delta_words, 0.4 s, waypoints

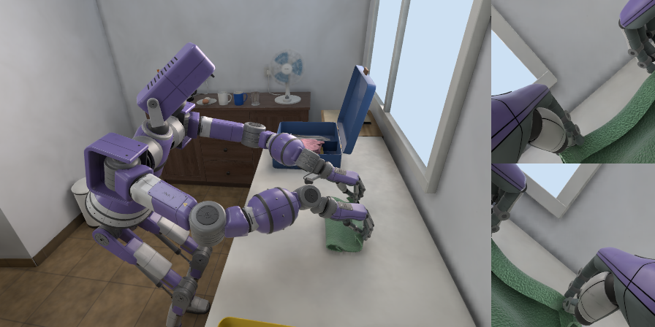R 311 638 658, 39 92 -8, 91 -40 -6, 0, tips 19 44 122, 21 58 126, 4 49 122, -13 49 122. L 346 637 818, 40 91 -8, -85 41 33, 0, tips 11 -51 122, 21 -45 124, 0 -54 127, -13 -47 122. Base. Camera 690, -4 49 87, 100 7 0

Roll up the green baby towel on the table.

R right 3 down 3 near 1 tipright 1t501528484i499478490m500495497r500500500 L right 3 down 3 near 1 tipaway 0 open 1t508471483i497518490m504515492r500500500 B500500500
